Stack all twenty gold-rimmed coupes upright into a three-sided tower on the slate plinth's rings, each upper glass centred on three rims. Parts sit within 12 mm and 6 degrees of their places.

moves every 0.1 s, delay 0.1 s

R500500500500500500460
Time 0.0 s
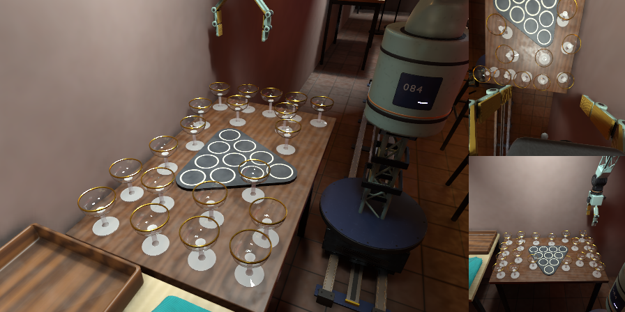C535 R504586571500600500408500539176e563400556

R500504497500500500460
R499510493500501500460
R498522485500502500460
R496534477500502500460
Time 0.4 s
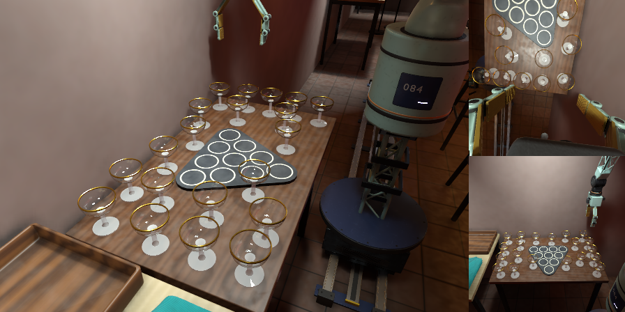C535 R504588569500600500408500540163e562401555

R495544470500503500469
R495548467500503500500
R496548467500503501500
R496547468500503501500
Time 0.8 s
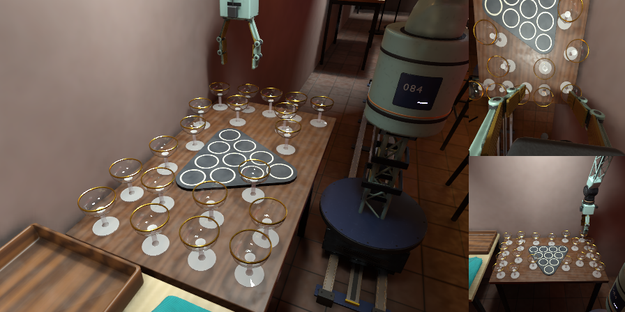C535 R503607557501600501410501544118e549412550

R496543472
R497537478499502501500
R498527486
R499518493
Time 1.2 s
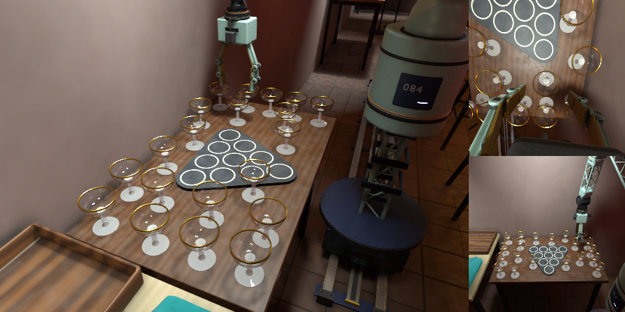C535 R501624546501600501412501547118e536426542

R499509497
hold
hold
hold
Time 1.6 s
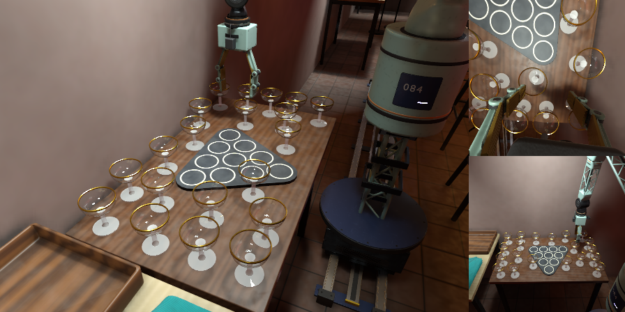C535 R501628545501600500412500547118e533430542

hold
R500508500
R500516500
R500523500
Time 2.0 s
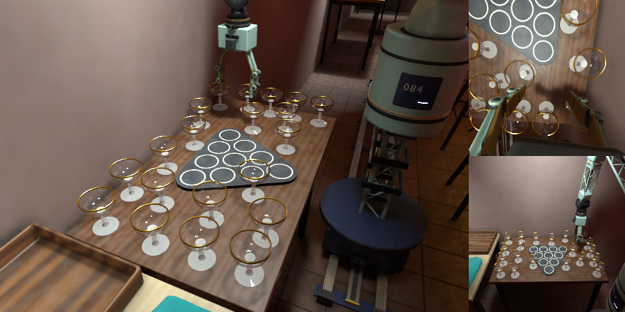C535 R501629545500600500412500547118e532430542

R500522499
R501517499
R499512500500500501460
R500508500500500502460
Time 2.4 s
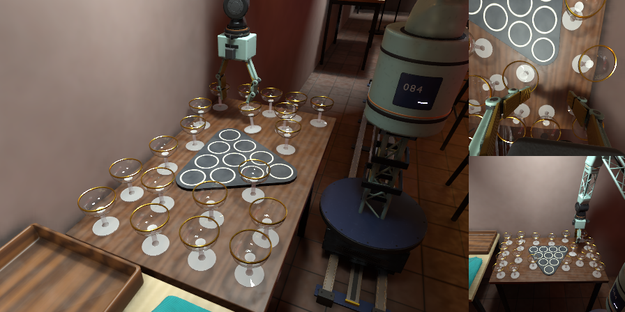C535 R501637545501600500412501547115e528437542

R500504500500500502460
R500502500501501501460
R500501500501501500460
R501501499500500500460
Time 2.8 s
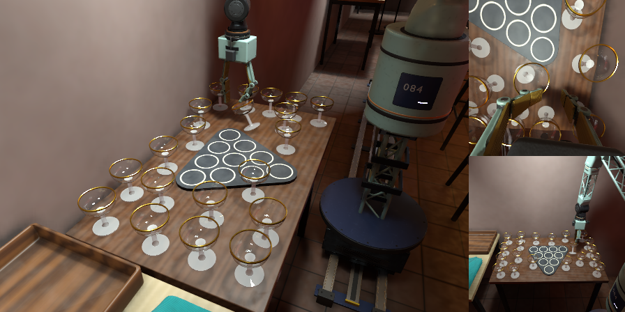C535 R501638545500600500412500547073e527439543

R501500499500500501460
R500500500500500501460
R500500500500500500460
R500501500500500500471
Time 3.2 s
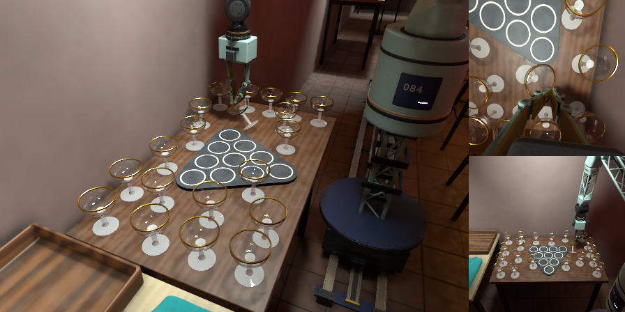C535 R501638545500600500412500547022e527438542

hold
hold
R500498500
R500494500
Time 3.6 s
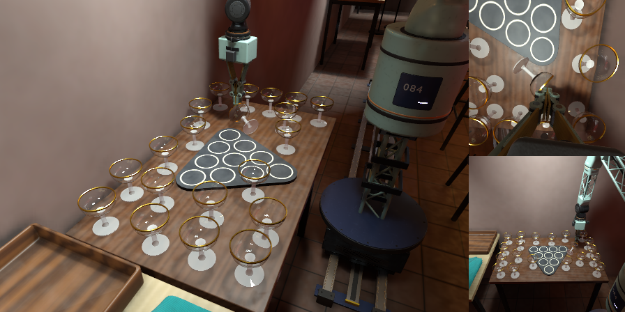C535 R501639545500600500412500547000e526439542

R500489500
R500479500
R500470499
R500465495
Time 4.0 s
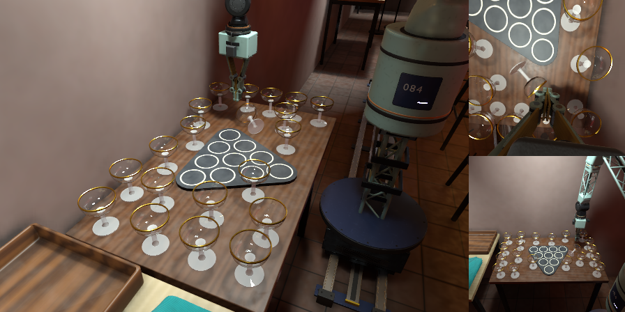C535 R501632545499600500412499547000e529435542

R502468489
R503478475500501499500
R505487461500502499500
R506498450500503499500
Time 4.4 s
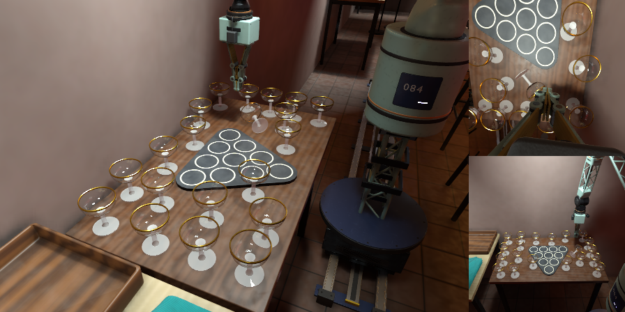C535 R502621538499600500412499548000e537424538

R506503447500503499500
R507506446499503499500
R506507447499502500500
R507507450499502500500
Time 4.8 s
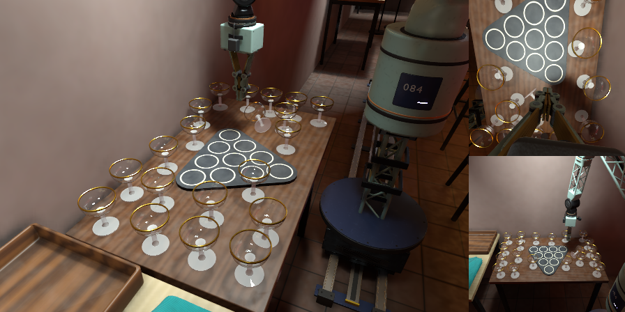C535 R505622516500600501414499552000e537423520

R506507454499502500500
R505509464498502500500
R504510473
R502511485
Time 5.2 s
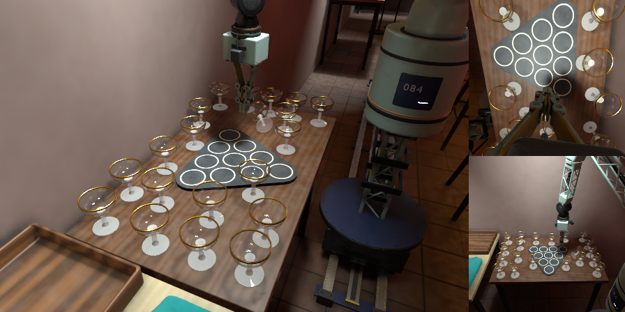C535 R507625499500600501416499554000e537426505

R500509493
R500505498
R500502499499501500500
hold
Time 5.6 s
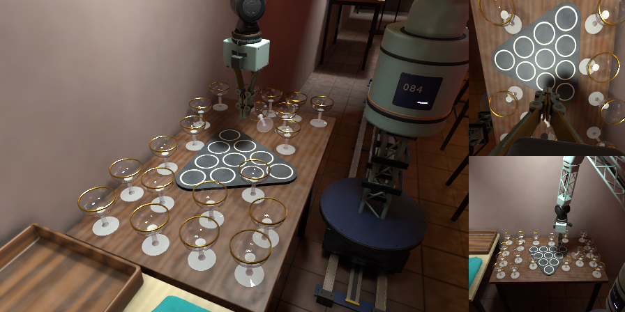C535 R507628496500600500416500554000e536429502

hold
R500499500500503500540
R500498500500507500540
R500497500500512500540
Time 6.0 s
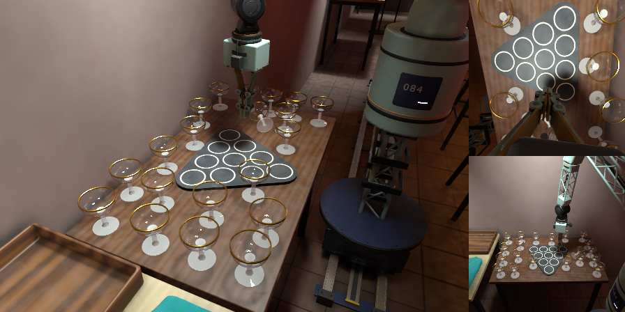C535 R507628496500600500418500557003e536429502

R500497500500516500540
R500496500500518500540
R500496500500518500540
R500496500500518500540
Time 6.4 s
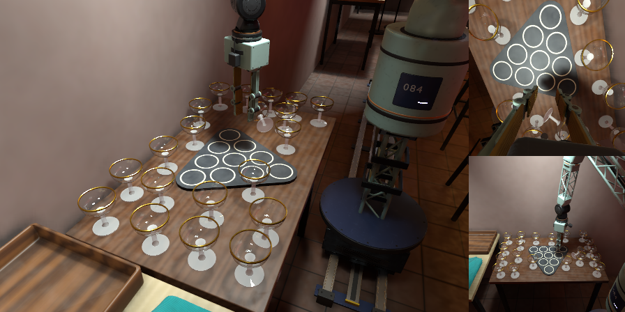C535 R507626496500600500433500574060e537428502

R500496500500518500539
R500496500500518500500
R500496500500517500500
R500497500500514499500
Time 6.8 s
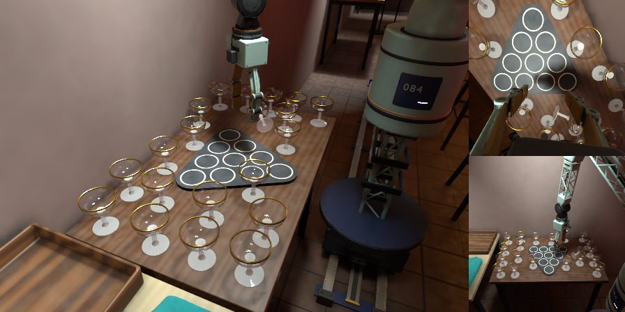C535 R507625496499600500455500589106e538426502

R500498500500510499500
hold
hold
hold
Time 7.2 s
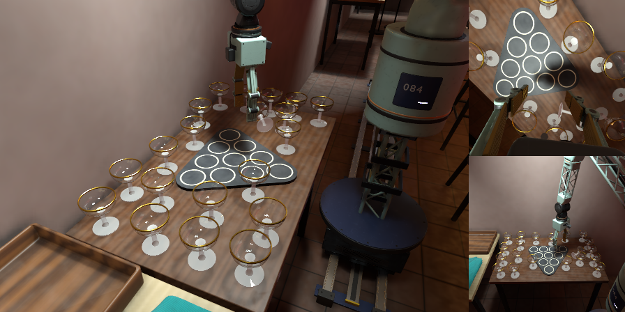C535 R507624496500600500466500594106e538426502

B497500500
B490500500
B479500500
B467500500
B457500500
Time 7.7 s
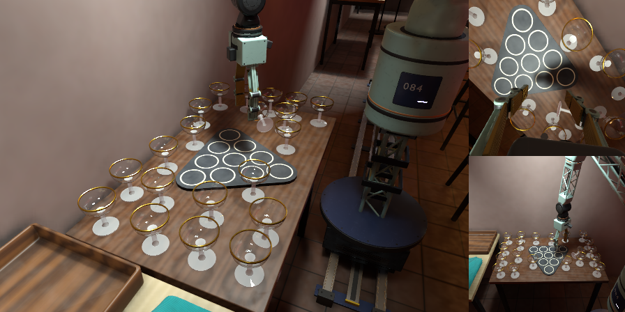C535 R509624499501600501466500594106e540426506

B448500501
B442500501
B437500501
B434500500
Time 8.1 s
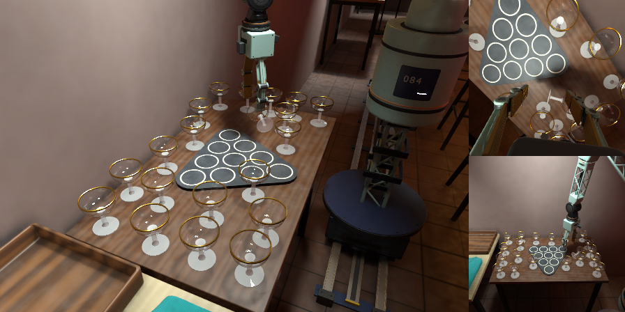C535 R515624515501600501465500594106e548426524

B434500500
B436501500
B440501501
B446500501
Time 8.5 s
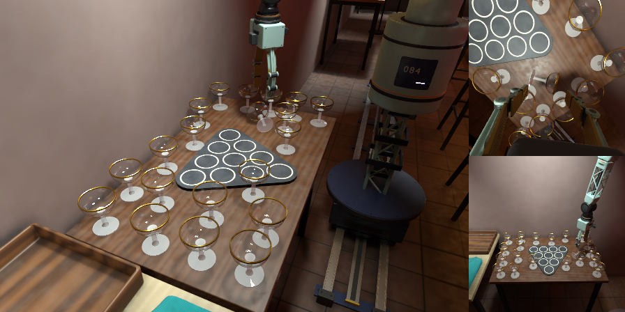C535 R527624542500600500465500594106e558426549

B454500500
B463500500
B474500500
B485500500
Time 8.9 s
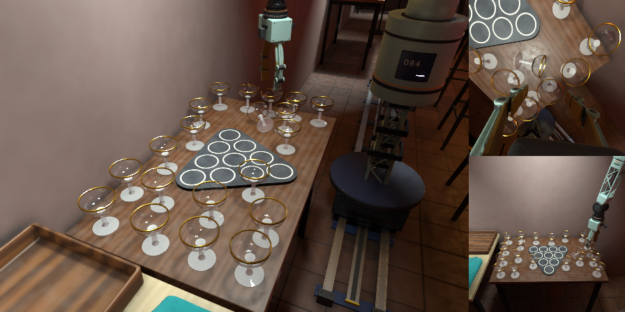C535 R535624560500600500465500594106e566426567

hold
hold
hold
hold
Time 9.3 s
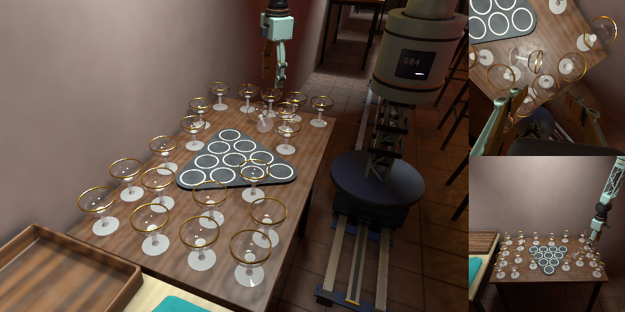C535 R537624564500600500465500594106e568426571

hold
hold
R500506500500500500507
R500513500
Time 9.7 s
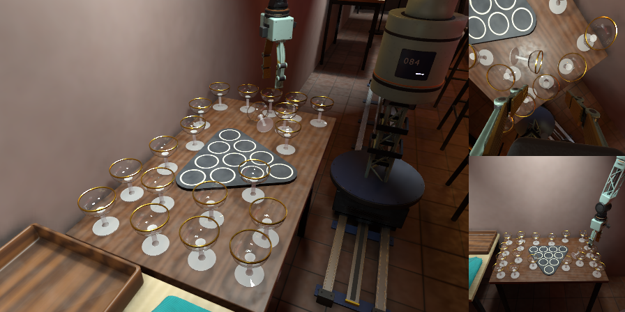C535 R537624564500600500465500594106e568426570

R500521500
R499525499
R500525499
R500521500
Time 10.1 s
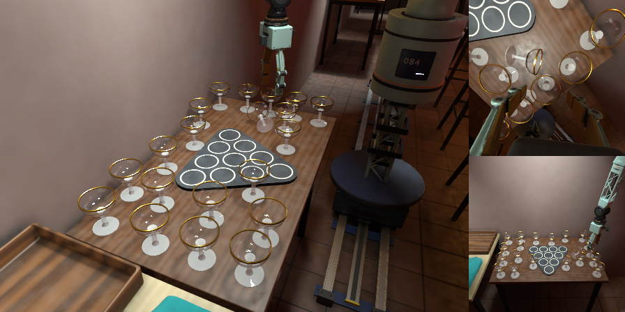C535 R537633564501600500465500594113e563432569

R501513500
R500508500
R500504500
hold
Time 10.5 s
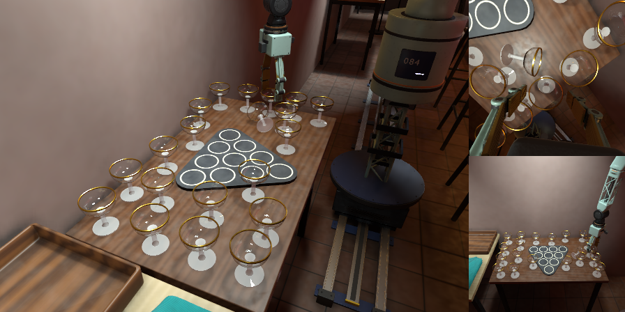C535 R537638564501600500465500594113e559438569

hold
R500500500500500500460
R500500500500500500460
R500500500500500500460
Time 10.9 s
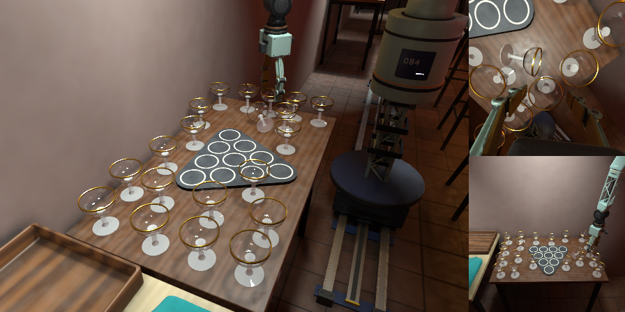C535 R537638564500600500465500594111e559438569

R501500500500500500460
R500500500500500500460
R500500500500500500490
R500499500500500500490
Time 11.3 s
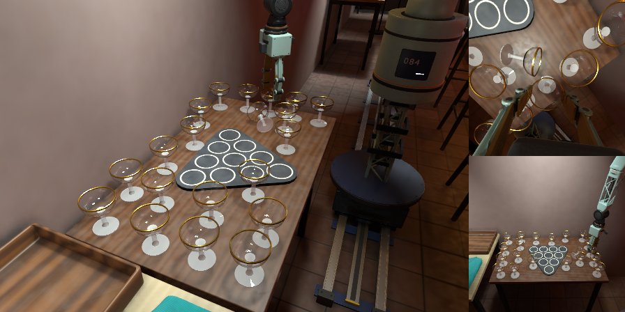C535 R537638564500600500465500594085e559438569

R500494500500500500490
R500487500
R500474500
R500462500
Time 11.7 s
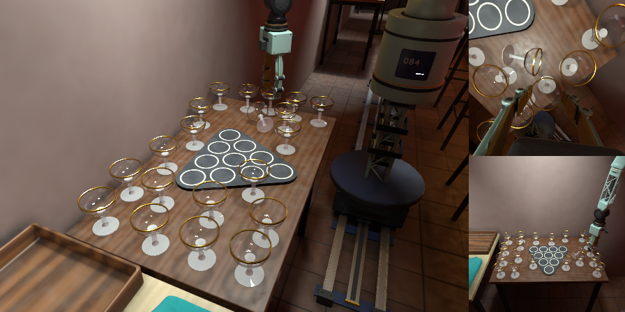C535 R537635564500600500465500594085e560436569

R500450500
R499445499
R497444495500501499500
R495447489500502499500
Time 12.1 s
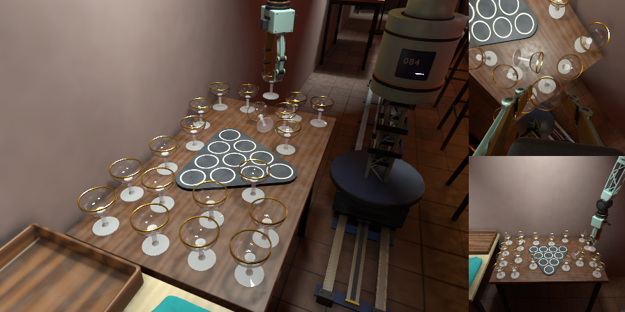C535 R537614563499600500465500594085e572420571

R490459476500505499500
R484472463500507499500
R479489453500508499500
R477501448500509500500
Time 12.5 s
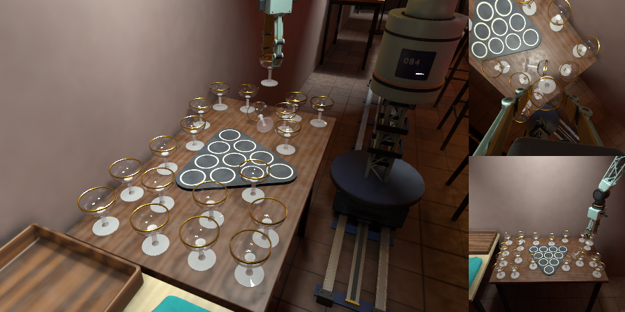C535 R532599552500600501473500596085e583409568

R477511446499510501500
R477515446499510501500
R477518447498509501500
R477519447498509502500
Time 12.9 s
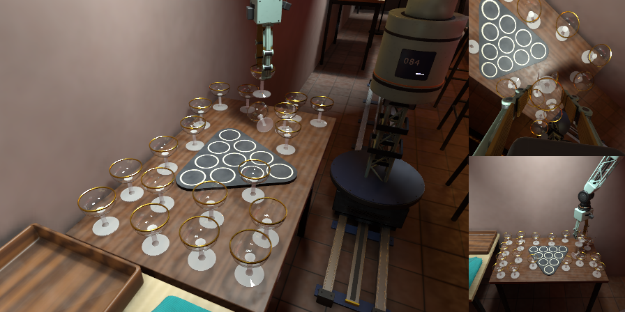C535 R523603531502600502486498599085e580417554

R478519448498509502500
R478519447498510502500
R478520448498510502500
R478520448498509502500
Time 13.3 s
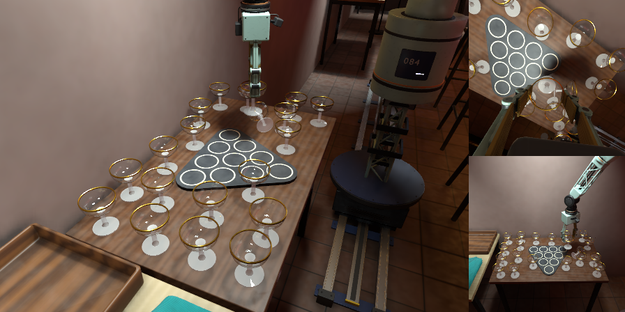C535 R514611509502600502500498600085e575429541

R477520448498509502500
R478520449498509502500
R479520451498509502500
R481518455498508503500
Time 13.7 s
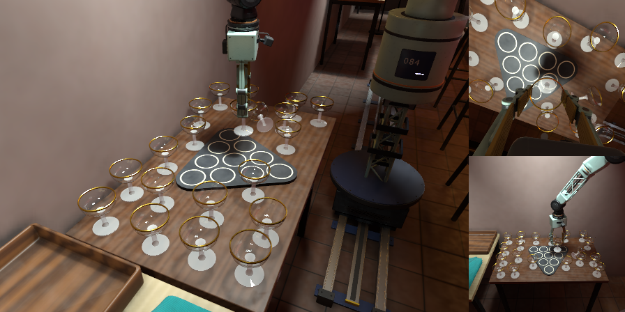C535 R505619488502600502513497599085e571444528

R484517463497506502500
R488517473498505502500
R493515485
R497512494
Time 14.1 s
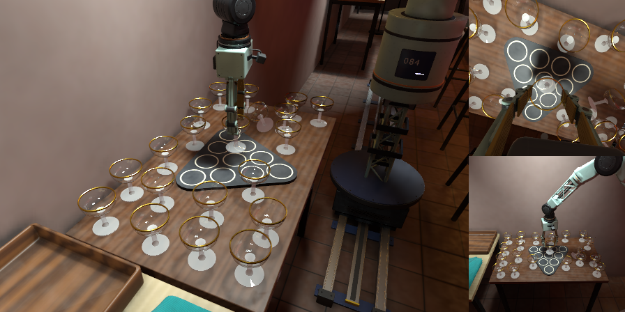C535 R499626474502600502522498598085e569457519

R499506499
hold
hold
hold
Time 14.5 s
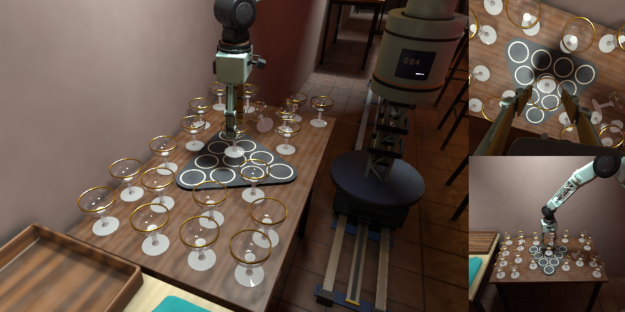C535 R499628474500600501522499598085e568459518

R500505500
R500511499
R500516499
R500515499
R500511499499500501500
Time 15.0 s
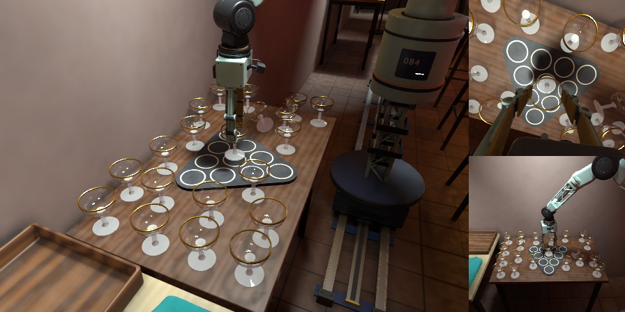C535 R499632473501600501522499598085e567462517

R500506499
R500503500
R500502500500500500521
hold
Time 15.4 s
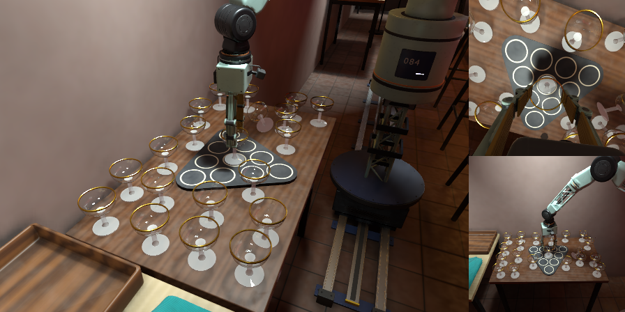C535 R499635473500600500522500598085e566464517

hold
hold
hold
hold
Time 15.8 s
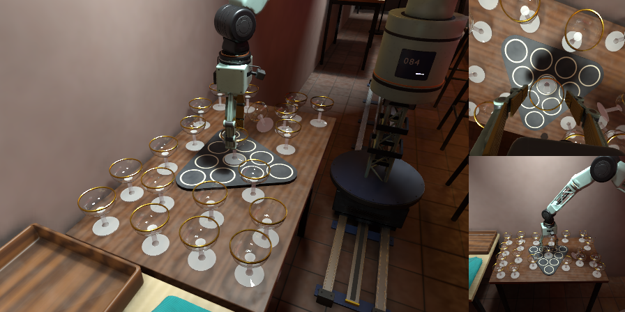C535 R499636473500600500522500598106e566465517

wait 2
R500493501
R500485503500501500500
R501472511500502500500
R503466520500504500500
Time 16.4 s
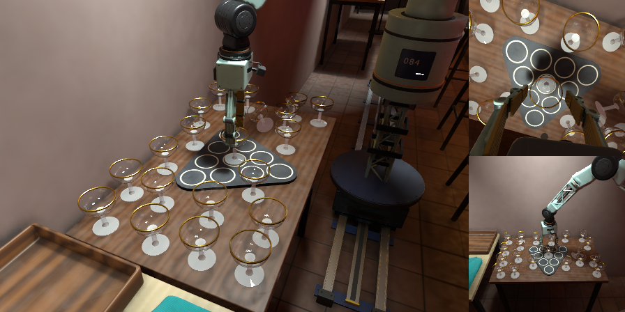C535 R499633474500600500522500597106e567462517

R505467533500506499500
R507474544500508499500
R506485552501509499500
R508491555501509499500
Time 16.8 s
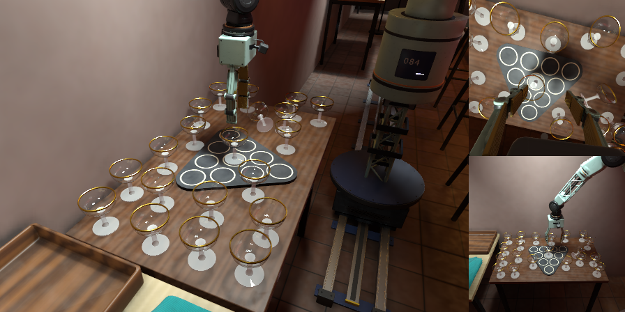C535 R501621486499600499530501595106e569448526

R508498555501509498500
R508501556501510498500
R508503556501510499500
R507504555502510499500
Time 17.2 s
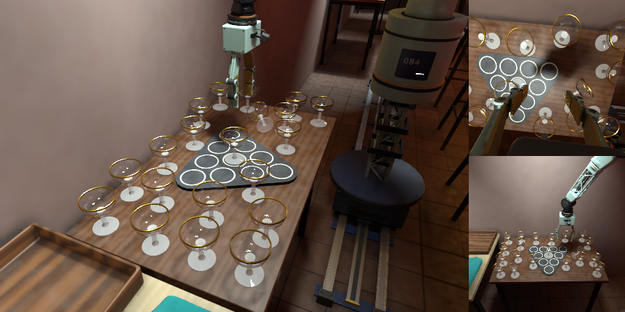C535 R504619511500600499544501590106e568439540

R507504555502509499500
R507505555502509499500
R508504556501510499500
R508504555501510499500
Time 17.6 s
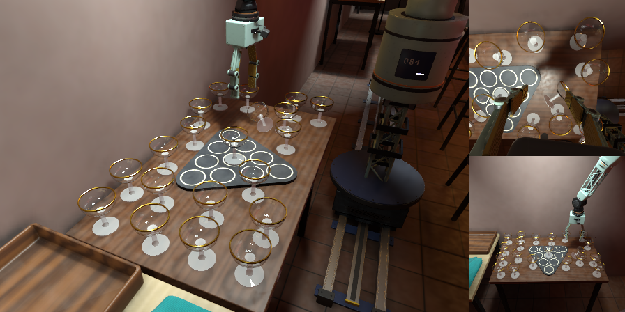C535 R507620534500600499556501583106e565435553

R508504555502509499500
R508504554502509499500
R508505553502509500500
R507506549501509500500
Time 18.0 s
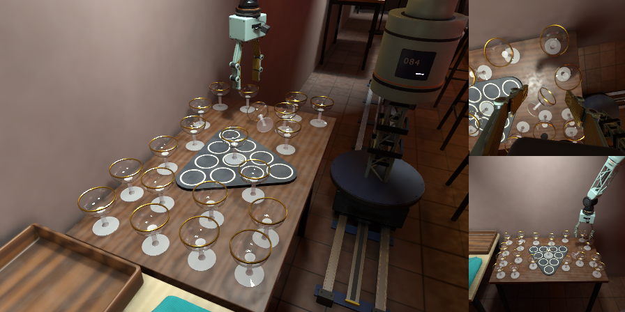C535 R510622557500600499567501574106e563433567

R507507540501507499500
R505508531502505499500
R503510518502503499500
R501509509
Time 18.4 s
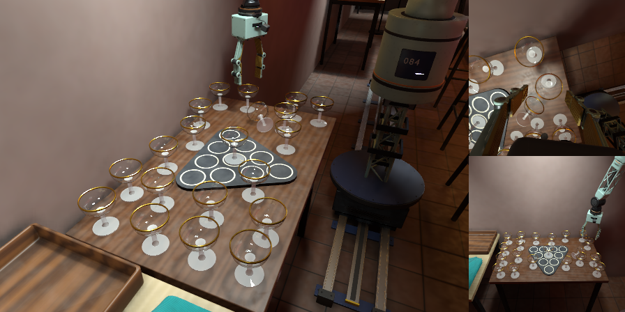C535 R513625572500600499574501568106e561433579

R500506503
hold
hold
hold
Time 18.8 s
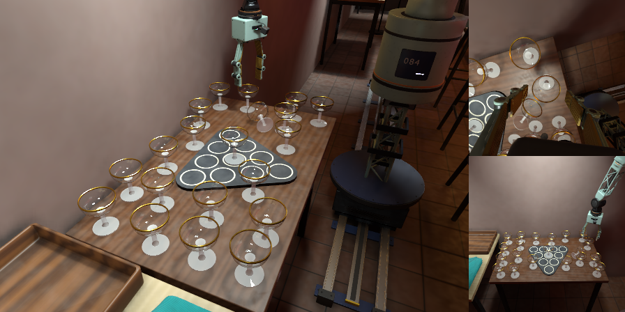C535 R513627573501600500574500567106e559435580

R500505500
R500510499
R499517499
R499520499
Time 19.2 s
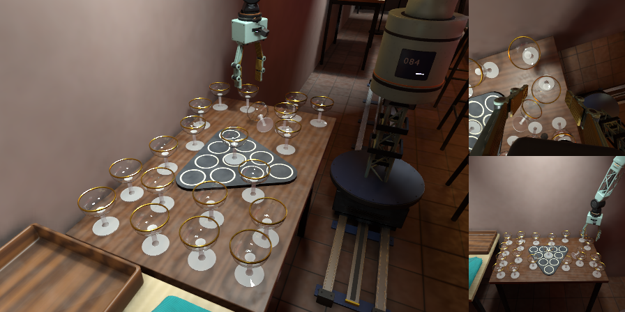C535 R513630573501600500574499567106e558436580

R500520500
R500516500
R500510500
R500507500
